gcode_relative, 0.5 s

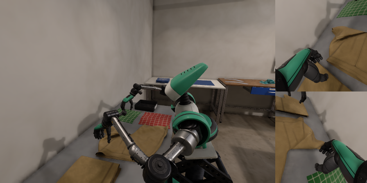R 535 -191 180, 0 1 -100, 80 60 0, 44, tips 15 17 124, 21 77 125, 4 77 125, -12 77 122, -28 79 110. L 561 223 169, 0 1 -100, -84 54 1, 54, tips 15 -11 125, 21 -81 126, 4 -80 125, -12 -81 122, -27 -81 110. Base. Camera 214 884 681, 20 -94 -29, -98 -20 -1

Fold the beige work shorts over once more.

T1 G91 G1 X85.1 Y20.8 Z-17.8 A0.0 B0.2 C-9.6 S32.6
T1 M100 (thumb) 0.3 12.1 -1.3
T1 M100 (index) 0.0 -10.6 -1.1
T1 M100 (middle) 0.0 -8.1 -0.1
T1 M100 (ring) 0.0 -4.5 0.1
T1 M100 (little) 0.0 -5.4 0.1
T2 G91 G1 X42.2 Y-18.4 Z-23.4 A-0.2 B-0.3 C10.6 S42.1
T2 M100 (thumb) 0.1 -5.3 -0.9
T2 M100 (index) -0.1 5.6 -1.0
T2 M100 (middle) 0.0 1.4 0.1
T2 M100 (ring) 0.0 1.5 0.0
T2 M100 (little) 0.1 0.3 0.7
M100 (base) 0.3 0.1 0.0
